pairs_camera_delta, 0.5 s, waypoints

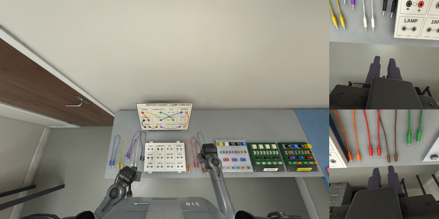R 282 386 808, 8 69 72, 98 -20 8, 19. L -191 436 725, -3 52 86, 99 13 -4, 19. Base. Head 0 69. Camera 1016, 0 -36 -93

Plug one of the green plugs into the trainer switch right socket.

R: position x=+72 y=-20 z=+89 rotation rx=-13.7 ry=+2.3 rz=-5.0 | L: position x=+0 y=+0 z=+0
